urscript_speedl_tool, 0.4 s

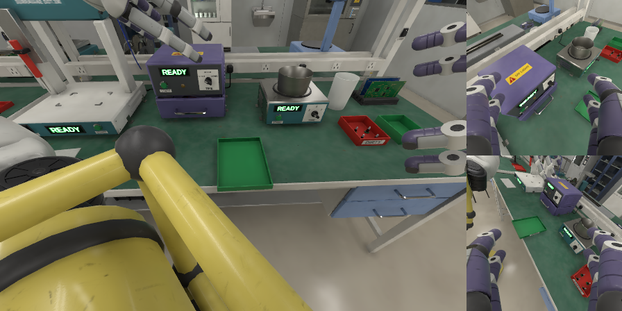R 319 135 277, -67 51 54, 45 -30 84, 202, tips 29 -117 235, 29 116 235, -29 116 235, -29 -116 235. L -174 106 606, 49 62 61, 73 9 -68, 202, tips 29 117 235, 29 -117 234, -29 -117 234, -29 117 234. Camera 1231, 0 70 71, 100 0 0

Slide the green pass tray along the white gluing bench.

speedl(in_tool([0.000, 0.000, 0.000, 0.00, 0.00, 0.00]), a=5) # right
rq_move(0) # right
set_thumb([0.000, 0.000, 0.000]) # right
set_index([0.000, 0.000, 0.000]) # right
set_middle([0.000, 0.000, 0.000]) # right
set_ring([0.000, 0.000, 0.000]) # right
speedl(in_tool([0.000, 0.027, -0.002, 0.03, -0.04, -0.06]), a=5) # left
rq_move(22) # left
set_thumb([0.000, -0.030, 0.000]) # left
set_index([0.000, 0.030, 0.000]) # left
set_middle([0.000, 0.030, 0.000]) # left
set_ring([0.000, -0.030, 0.000]) # left
